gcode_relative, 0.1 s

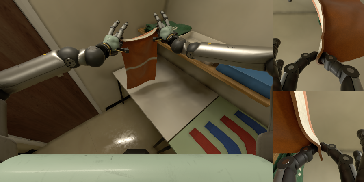R 835 -141 1298, 94 35 3, -7 12 99, 0, tips 0 -10 144, 23 78 145, 0 7 148, -23 78 145. L 675 83 1295, 93 -34 -15, -11 13 -99, 0, tips 0 10 145, 23 -78 145, 0 -7 148, -23 -78 145. Base. Head 0 53. Camera 131 0 1544, 60 0 -80, 0 -100 0

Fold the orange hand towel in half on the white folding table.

T1 G91 G1 X5.3 Y2.5 Z-2.2 A0.0 B0.5 C0.0 S0.0
T2 G91 G1 X5.1 Y1.7 Z-1.5 A0.2 B0.0 C1.7 S0.2
